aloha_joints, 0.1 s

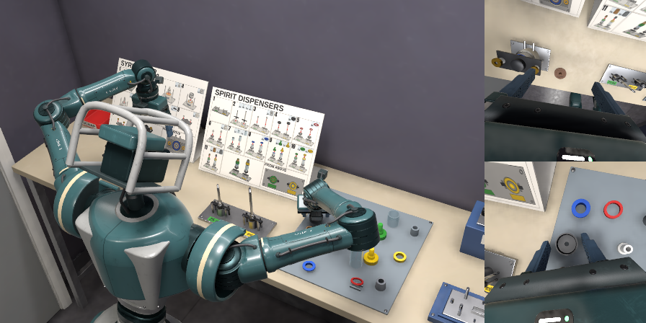R joints 102 50 -122 104 -105 40 35, 540 -211 919, 44 22 -87, 46 -89 0, 60. L joints 122 57 -108 92 -73 99 -147, 467 333 1121, 0 0 -100, 0 -100 0, 110. Torso joints 410. Base. Camera -631 -781 2175, 64 45 -62, 53 -85 -7
[2.126, 0.999, -1.878, 1.602, -1.273, 1.727, -2.560, 1.00, 1.788, 0.880, -2.133, 1.811, -1.839, 0.701, 0.603, 0.54, 0.410, 0.000, 0.000, 0.000]

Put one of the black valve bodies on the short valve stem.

[2.126, 0.999, -1.878, 1.602, -1.273, 1.727, -2.560, 1.00, 1.766, 0.875, -2.135, 1.803, -1.865, 0.685, 0.617, 0.54, 0.410, 0.000, 0.000, 0.000]
